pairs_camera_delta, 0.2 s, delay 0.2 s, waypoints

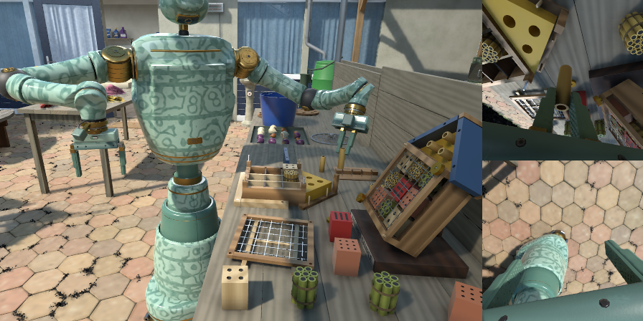R -404 30 933, -2 94 34, -98 5 -18, 110. L 340 -33 1072, -29 96 -4, 80 22 -56, 19. Base. Camera 514, 1 -94 -34

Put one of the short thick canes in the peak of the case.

R: rotation rx=-0.3 ry=+0.4 rz=-0.6 | L: position x=-15 y=-6 z=+16 rotation rx=-0.1 ry=+8.9 rz=+3.2 grip=-9 | base forward=+0 left=+0 turn_left=+0.0
